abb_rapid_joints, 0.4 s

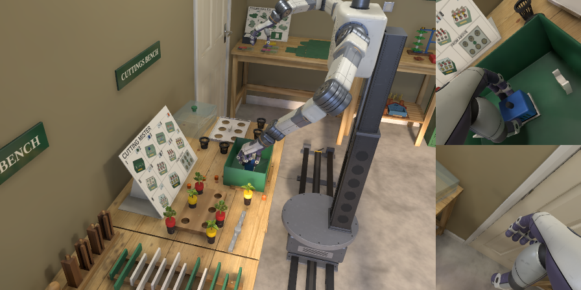R joints 98 75 -99 126 -120 66 -122, 500 -300 1186, 0 0 -100, 100 0 0, 65, tips 14 7 125, 21 87 125, 4 87 125, -12 88 122, -27 88 109. L joints 30 74 -84 102 1 -29 88, 404 395 854, -2 0 -100, -100 -1 2, 35, tips 15 -23 124, 24 -72 125, 7 -73 125, -10 -42 56, -22 -42 51. Torso joints 881. Base. Camera 231 1672 1771, 21 -81 -54, -97 -26 2
T_ROB_R: MoveAbsJ [97.6,75.1,-98.6,125.6,-119.7,65.6,-122.3], vmax, fine, tool0;
T_ROB_R: g_MoveTo 65.1;
T_ROB_R: Set_thumb [14.5,7.0,124.8];
T_ROB_R: Set_index [21.0,86.9,125.2];
T_ROB_R: Set_middle [4.1,87.4,125.4];
T_ROB_R: Set_ring [-12.4,87.9,121.7];
T_ROB_R: Set_little [-27.3,88.3,109.5];
T_ROB_L: MoveAbsJ [30.2,73.6,-83.9,102.5,0.7,-29.0,88.4], vmax, fine, tool0;
T_ROB_L: g_MoveTo 34.9;
T_ROB_L: Set_thumb [15.0,-22.7,123.9];
T_ROB_L: Set_index [23.7,-72.4,125.0];
T_ROB_L: Set_middle [6.6,-72.7,125.1];
T_ROB_L: Set_ring [-10.1,-42.0,56.1];
T_ROB_L: Set_little [-21.9,-42.3,50.9];
Set_torso [880.7];
Set_base [0.0,0.0,0.0];

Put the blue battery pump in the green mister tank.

T_ROB_R: MoveAbsJ [97.7,75.2,-98.6,125.7,-119.7,65.6,-122.3], vmax, fine, tool0;
T_ROB_R: Set_thumb [14.6,6.7,124.8];
T_ROB_R: Set_middle [4.0,87.5,125.4];
T_ROB_R: Set_ring [-12.5,87.7,121.7];
T_ROB_R: Set_little [-27.7,90.0,109.4];
T_ROB_L: MoveAbsJ [34.9,73.1,-87.5,99.2,12.8,-24.6,80.1], vmax, fine, tool0;
T_ROB_L: g_MoveTo 20.2;
T_ROB_L: Set_thumb [16.2,-40.8,119.6];
T_ROB_L: Set_index [22.8,-63.6,123.4];
T_ROB_L: Set_middle [6.3,-63.7,122.7];
T_ROB_L: Set_ring [-10.2,-42.2,56.0];
T_ROB_L: Set_little [-21.2,-41.5,51.5];
